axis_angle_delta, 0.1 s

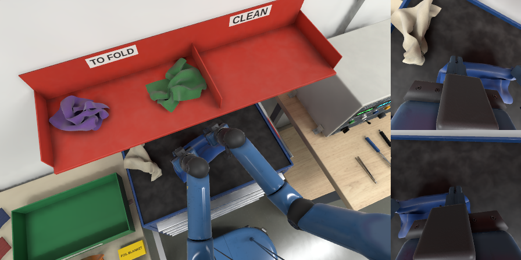R 642 -37 72, 62 18 -76, 27 -96 0, 4. L 593 121 73, 62 18 -76, 27 -96 0, 4. Base. Camera 238 157 991, 42 -14 -90, -37 -93 -2

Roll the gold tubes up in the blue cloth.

right position: -1.5 -0.4 0.3; rotation: 0.30 -0.95 0.00 3.5; gripper: 0.4
left position: -1.5 -0.4 0.3; rotation: 0.30 -0.95 0.00 3.5; gripper: 0.4
base: 0.0 0.0 0.0
